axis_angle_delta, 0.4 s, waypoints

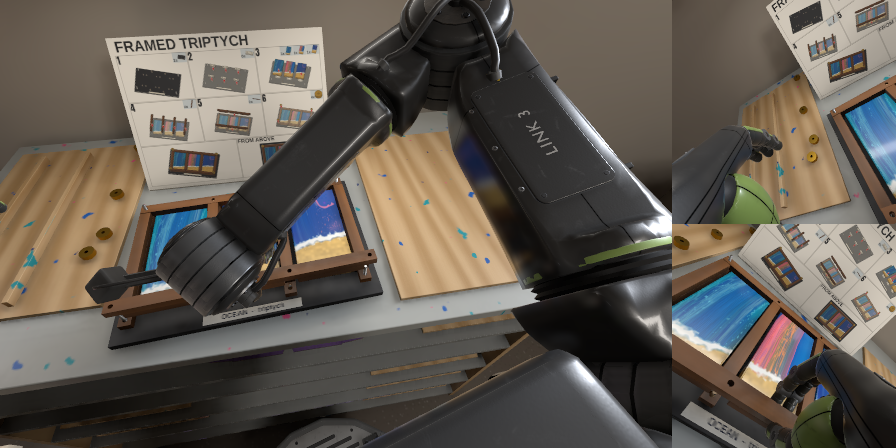R 370 6 79, 0 -2 -100, 98 -18 0, 15, tips 15 32 124, 24 61 125, 6 62 125, -10 43 56, -22 42 51. L 441 267 212, 1 0 -100, -100 1 -1, 96, tips 15 15 122, 21 -108 123, 4 -109 124, -12 -110 120, -28 -107 100. Base. Head -23 50. Camera 93 -27 497, 59 -25 -77, -38 -92 0

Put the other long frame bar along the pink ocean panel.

right position: 0.0 0.3 -1.1; rotation: 0.92 -0.38 0.07 0.4; gripper: 0.0; thumb: 0.2 1.7 -0.6; index: -0.1 -1.0 -0.4; middle: -0.1 -0.8 -0.3; ring: 0.1 0.0 0.0; little: 0.0 0.0 0.0
left position: 0.0 -0.1 0.0; rotation: 0.96 0.17 -0.21 0.1; thumb: 0.1 -0.1 0.0; middle: 0.0 0.0 0.0; ring: 0.0 0.1 0.0; little: 0.0 -0.1 -0.1
base: 0.0 0.0 0.0
head: 0.1 0.0
